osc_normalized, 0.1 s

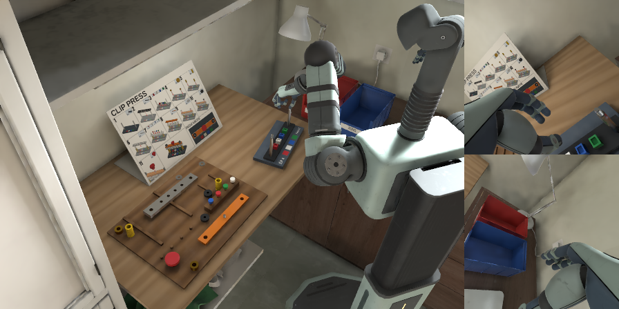R 427 -350 317, 0 0 -100, 100 0 0, 81, tips 13 -10 103, 18 89 104, 3 90 105, -11 90 102. L 551 113 171, 8 -2 -100, -57 -82 -3, 27, tips 13 -20 105, 20 -59 105, 5 -59 106, -8 -34 56. Base. Camera -575 667 1091, 69 -21 -69, -30 -95 0

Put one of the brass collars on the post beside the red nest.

[0.000, 0.000, 0.000, 0.000, 0.000, 0.000, -1.00, 0.000, 0.000, 0.000, 0.000, 0.000, 0.000, 0.000, 0.000, 0.000, 0.000, 0.000, 0.000, -0.081, 0.119, -0.002, -0.012, -0.041, 0.136, 0.27, 0.000, 0.007, 0.000, 0.000, -0.006, 0.000, 0.006, -0.006, 0.000, 0.000, 0.000, 0.000, 0.000, 0.000, 0.000]
